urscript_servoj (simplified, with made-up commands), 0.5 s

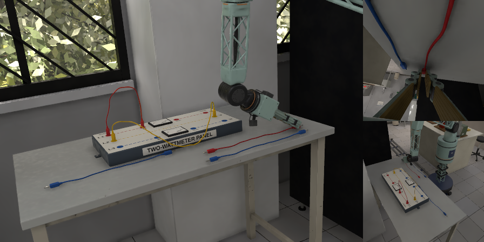R joints 78 63 111 -72 60 -7, -112 -671 27, -85 3 -53, -4 -100 0, 11. Torso joints 221. Camera 895 408 521, -40 -87 -30, -89 44 -9
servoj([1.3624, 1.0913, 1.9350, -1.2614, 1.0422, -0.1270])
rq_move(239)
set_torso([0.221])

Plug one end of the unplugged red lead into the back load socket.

servoj([1.3798, 0.9832, 1.9123, -1.1545, 0.9605, -0.2397])
rq_move(255)
